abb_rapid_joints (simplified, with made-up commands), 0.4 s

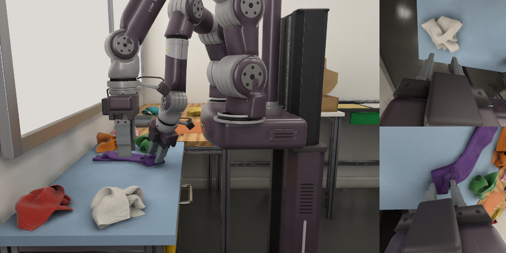R joints -53 25 37 112 -67 32 78, 304 -50 836, 32 -40 -86, 55 -66 51, 36. L joints 23 2 28 117 0 33 -23, 328 301 952, 0 0 -100, 0 -100 0, 42. Torso joints 683. Base. Camera 183 993 1136, 0 -98 -19, -100 0 -1
T_ROB_R: MoveAbsJ [-52.7,24.7,37.5,112.0,-66.9,32.3,78.4], v10, fine, tool0;
T_ROB_R: g_MoveTo 36.0;
T_ROB_L: MoveAbsJ [22.7,2.0,28.0,117.5,0.4,32.6,-22.9], v10, fine, tool0;
T_ROB_L: g_MoveTo 42.5;
Set_torso [683.4];
Set_base [0.0,0.0,0.0];

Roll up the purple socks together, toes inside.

T_ROB_R: MoveAbsJ [-52.6,25.8,38.5,110.6,-68.0,32.0,79.6], v20, fine, tool0;
Set_base [0.1,0.0,0.0];
